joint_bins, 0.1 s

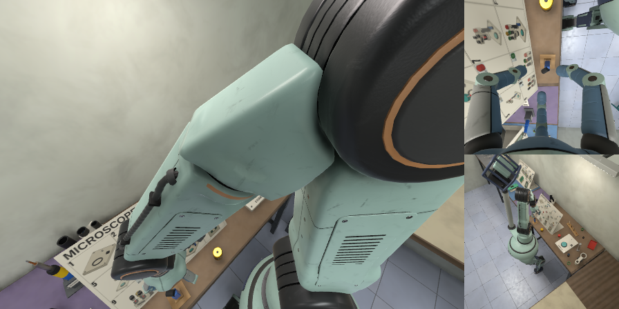R joints -44 -3 143 -16 33 -88, 210 183 998, 9 -1 -100, -82 57 -8, 56, tips 0 -36 146, 31 17 146, -31 18 146. Torso joints 290. Base. Camera 29 153 1543, 50 -49 -72, -70 -71 0

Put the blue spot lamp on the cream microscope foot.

124 140 128 124 116 124 99 128 128 128 128 128 128 128 128 128 128 128 128 128
